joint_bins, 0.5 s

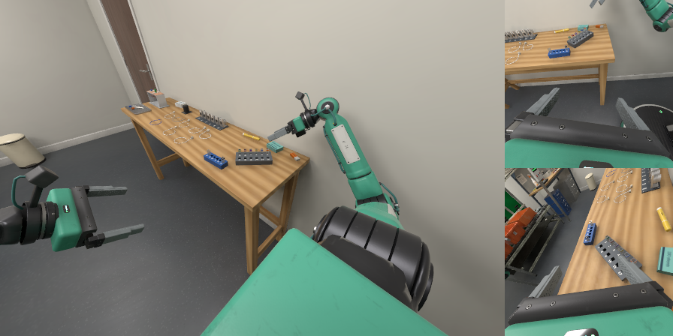R joints -9 57 51 107 -81 87 -13, 465 -578 182, 70 47 -54, 37 -88 -28, 110. L joints 47 12 -30 117 73 -91 149, 504 -48 174, 7 -81 -58, -96 10 -26, 110. Torso joints 520. Camera 113 -65 503, 53 -57 -62, -73 -68 0

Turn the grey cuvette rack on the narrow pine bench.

139 155 88 96 131 126 80 255 138 86 102 73 111 148 124 255 128
